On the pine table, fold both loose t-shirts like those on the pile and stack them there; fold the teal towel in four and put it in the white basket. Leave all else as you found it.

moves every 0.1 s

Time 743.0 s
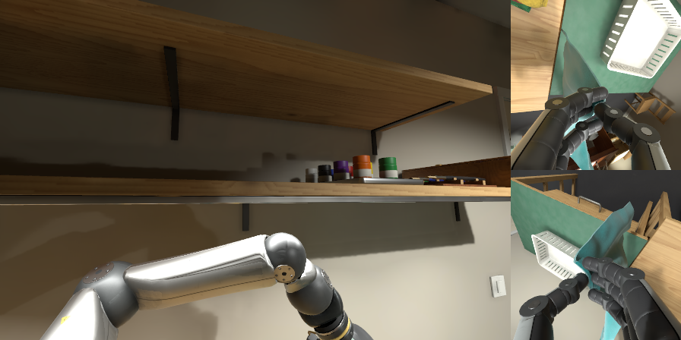C493 R608587269519584551428547449002t500482643i523494643m500501647r477496644e623539167 L554585347555584501572452550001t500507643i523505643m500489647r477503644e441537342 E535492

hold
hold
hold
hold
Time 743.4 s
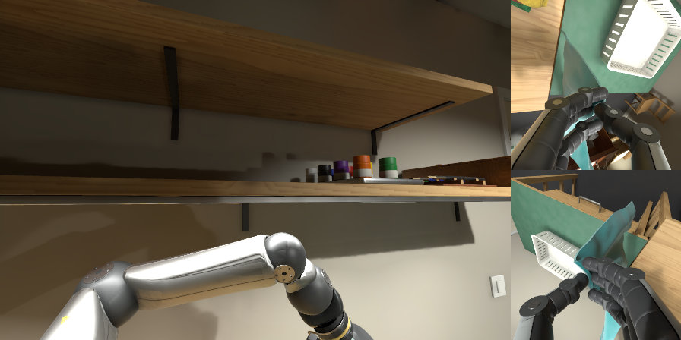C493 R608587269519584551428547449002t500482643i523494643m500501647r477496644e623539167 L554585347555584501572452550001t500507643i523505643m500489647r477503644e441537342 E535492

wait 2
E498503
E485522
E464552
E439587
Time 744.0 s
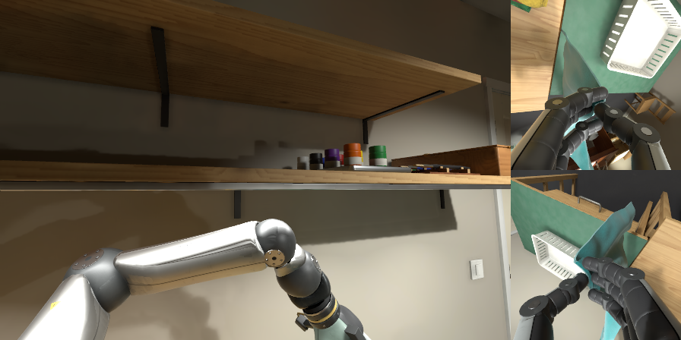C497 R605585274516584552431547445002t500482643i523494643m500501647r477496644e626537173 L547583349555584504569452554001t500507643i523505643m500489647r477503644e434535338 E532497

E420614
E410628
E411627
E424609
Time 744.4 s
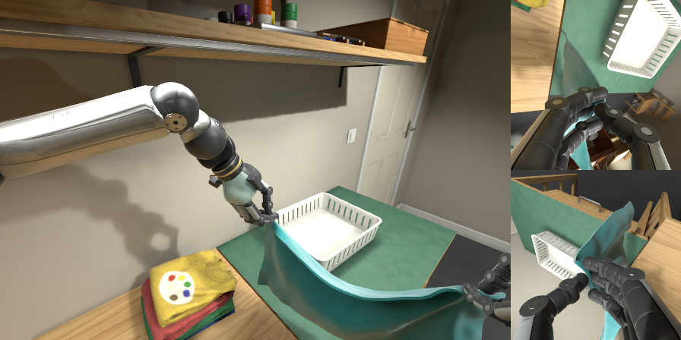C527 R581572309497584554454547424002t500482643i523494643m500501647r477496644e637524221 L500571358550584523546452575001t500507643i523505643m500489647r477503644e399522308 E511526

E446578
hold
hold
hold
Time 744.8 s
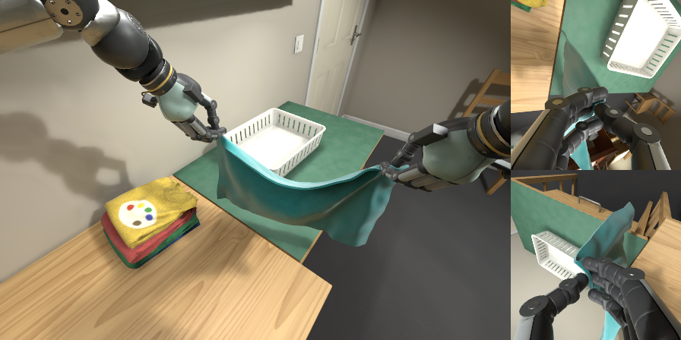C542 R565566325487584553469547417002t500482643i523494643m500501647r477496644e635518249 L476565359545584532531452582001t500507643i523505643m500489647r477503644e385516291 E500542

hold
hold
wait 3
B499499501
B495497508
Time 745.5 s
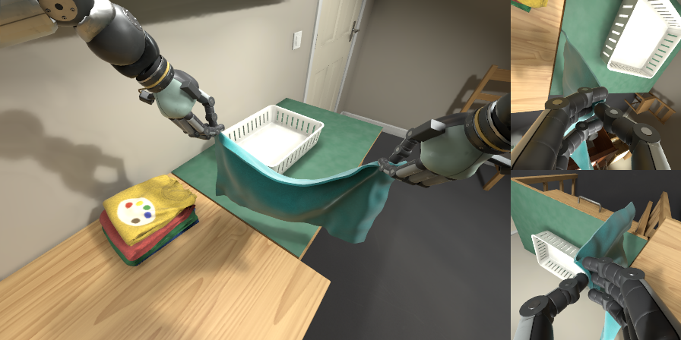C543 R564566325487584553469547417002t500482643i523494643m500501647r477496644e635518250 L475564359544584532531452582001t500507643i523505643m500489647r477503644e385516290 E500542

B489494518
B482490529
L500497496 B476486538
B470483547
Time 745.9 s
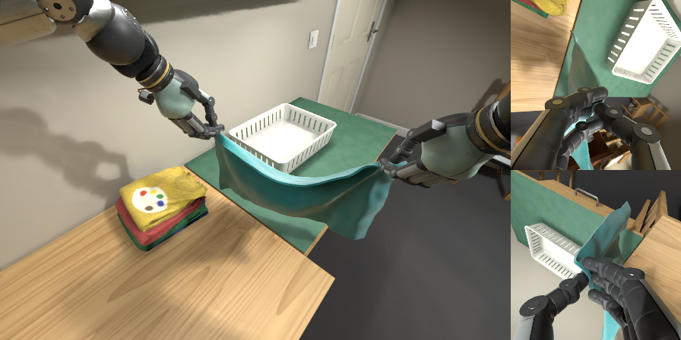C543 R565565325487584553469547417002t500482643i523494643m500501647r477496644e636518249 L475564358544584532531452582001t500507643i523505643m500489647r477503644e385516289 E500542

B465480555
B461477562
B457474569
B455472574
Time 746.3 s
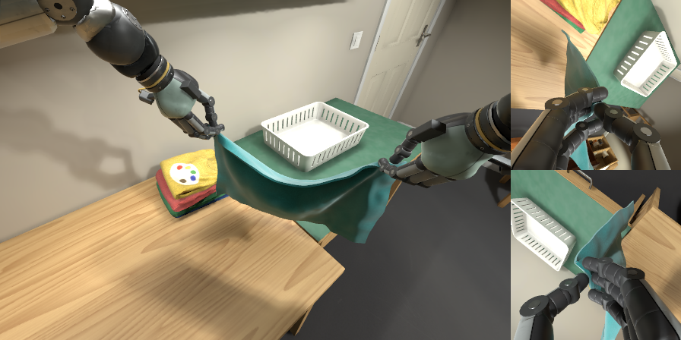C543 R564566325487584553469547417002t500482643i523494643m500502647r477496644e636518249 L475564358545584532531452582001t500507643i523505643m500488647r477503644e385516290 E500542

B453471577
B452470579
B452470578
B451470579
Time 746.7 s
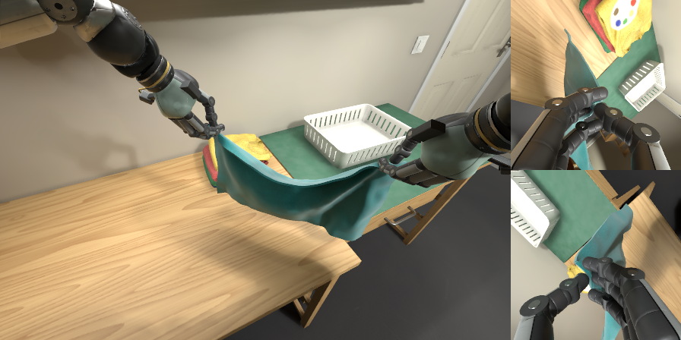C543 R564565325487584553469547417002t500483643i523494643m500502647r477496644e636518252 L475564359545584532531452582001t500507643i523505643m500488647r477503644e385516284 E500542

B453472575
Rt500507498 B455473573
B459475568
Rt500507498r500499500 B462477563
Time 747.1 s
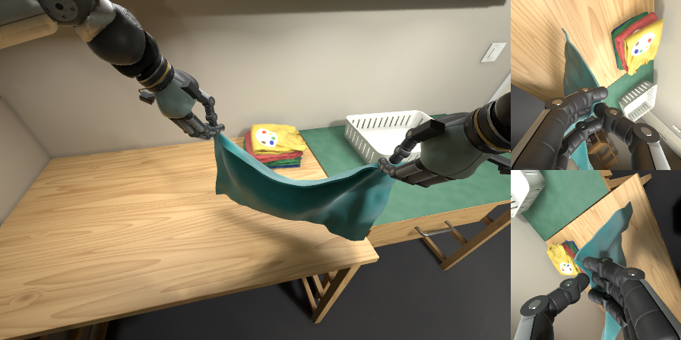C542 R564565326487584553469547417001t500483643i523494643m500502647r477496644e635518251 L475564359545584532531452582001t500507643i523505643m500488647r477503644e385516291 E500542

B466480555
Lm500511496 B471483547
Rt500507498 B476486539
B482490529
